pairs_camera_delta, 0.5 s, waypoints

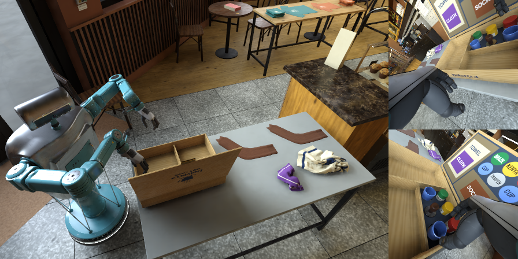R -286 204 1229, 6 72 69, 85 32 -41, 56, tips 15 11 124, 22 82 125, 4 82 125. L -274 -16 1448, 1 71 71, -94 -23 25, 40, tips 15 -19 124, 21 -74 125, 4 -74 125. Base. Camera 1162, -2 -71 -70

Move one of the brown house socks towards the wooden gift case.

R: position x=+0 y=-1 z=+1 rotation rx=-0.1 ry=+0.0 rz=+0.0 grip=+1 thumb thumb_x=+0 thumb_y=+0 thumb_z=+0 index index_x=+0 index_y=+0 index_z=+0 middle middle_x=+0 middle_y=+0 middle_z=+0 | L: position x=+0 y=-1 z=+1 rotation rx=-0.1 ry=+0.0 rz=+0.0 grip=-1 thumb thumb_x=+0 thumb_y=+1 thumb_z=+0 index index_x=+0 index_y=+1 index_z=+0 middle middle_x=+0 middle_y=+1 middle_z=+0 | base forward=-20 left=+113 turn_left=-11.0
